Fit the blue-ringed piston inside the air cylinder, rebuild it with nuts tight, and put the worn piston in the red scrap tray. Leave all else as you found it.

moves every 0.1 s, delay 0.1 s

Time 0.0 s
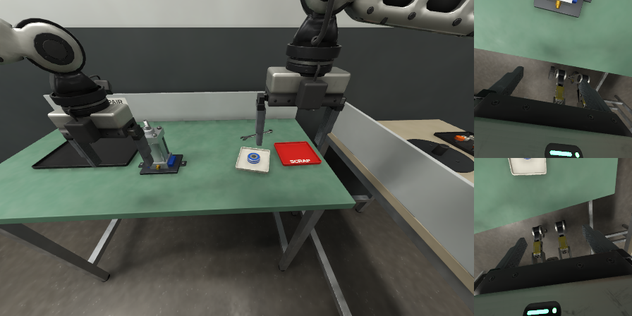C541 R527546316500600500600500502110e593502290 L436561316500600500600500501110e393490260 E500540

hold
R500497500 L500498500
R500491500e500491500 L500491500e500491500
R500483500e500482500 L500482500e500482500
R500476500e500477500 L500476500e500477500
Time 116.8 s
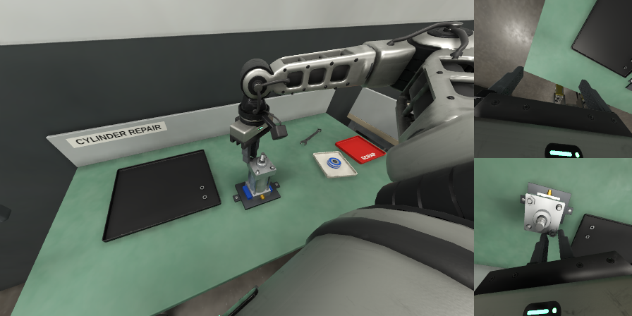C546 R510583332500600500425500434021e581519327 L399560268500600500583500555110e393488198 E467545

R502500501500553500480
R501500500500534500500
hold
hold
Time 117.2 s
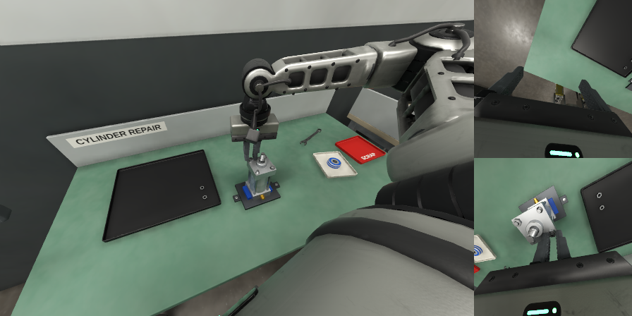C546 R510583332500600500401500489014e582519327 L399560268500600500583500555110e393488198 E467545

R500500500
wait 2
R499500499500477500500e498497500
R498500499500454500500
R498500499500444500500
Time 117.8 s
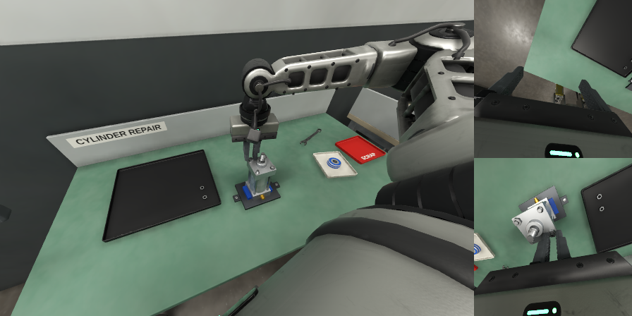C546 R510583332500600500403500476014e582519327 L399560268500600500583500555110e393488198 E467545

R498500498500444500500
R499500498500444500500e498500501
R499500498500444500500
R500500498500443500500
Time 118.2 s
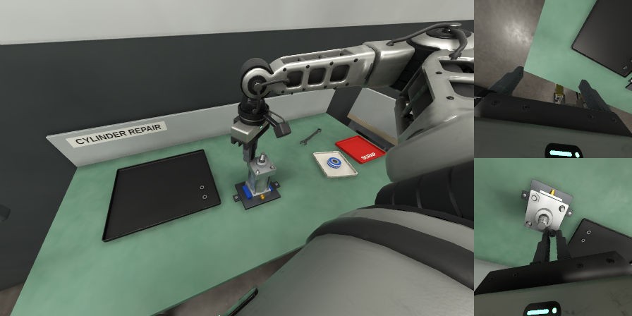C546 R509583331500600500452500412014e581519327 L399559268500600500583500555110e393488198 E467545

R500500498500443500500e499500500
R501500498500444500500
R501500498500448500500
R501500499500467500500
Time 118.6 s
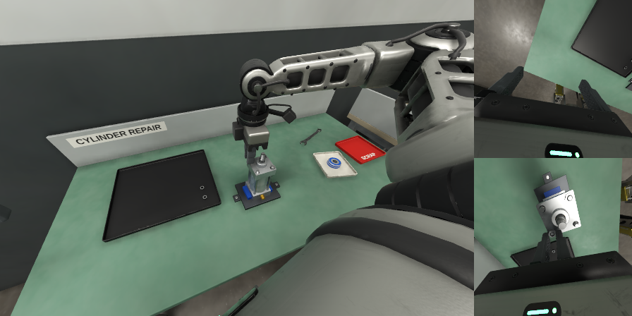C546 R509583330500600500533500406014e581520327 L399560268500600500583500555110e393488198 E467545

R500500500500491500510
R500500501500521500507
R499500502500544500500e499496500
R499500503500555500500
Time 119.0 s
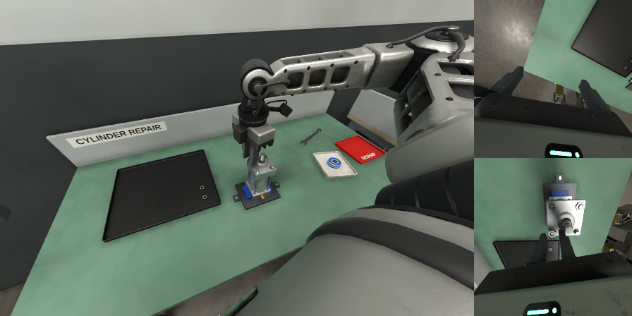C546 R510583330500600500548500412021e581520327 L399560268500600500583500555110e393488198 E467545

R500499503500556500500
R501500502500556500500
R501500502500557500500e501496499
R501500502500557500500
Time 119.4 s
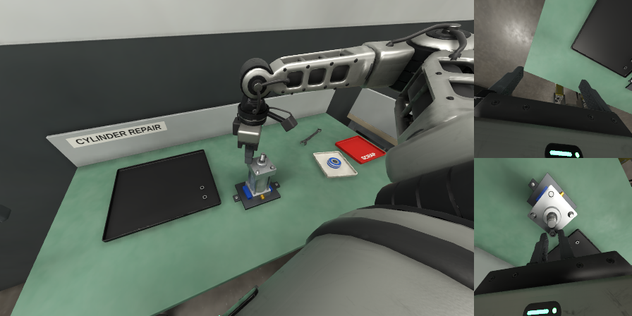C546 R510583331500600500468500405021e581520327 L399559268500600500583500555110e393488198 E467545

R501500502500556500500
R502500501500556500500
R503500501500553500500
R502500500500534500500e500497499
